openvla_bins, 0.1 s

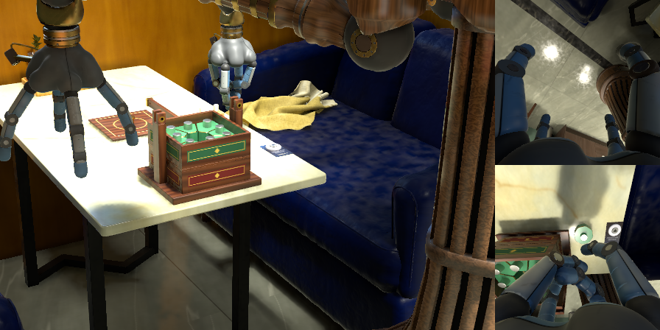R -41 -177 2274, 1 93 38, 96 10 -27, 0, tips 0 13 157, 23 0 179, 0 -25 113, -27 0 179. L -310 -36 1438, -2 92 39, -35 -37 86, 195, tips 0 110 179, 110 0 179, 0 -110 179, -110 0 179. Base. Camera 895, 2 -92 -39

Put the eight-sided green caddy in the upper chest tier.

133 142 136 128 130 130 0 128 127 129 128 128 128 128 128 128 128 128 128 128 128 128 128 128 128 255 128 128 128 128 128 128 128 128 128 128 128 128 128 128 128
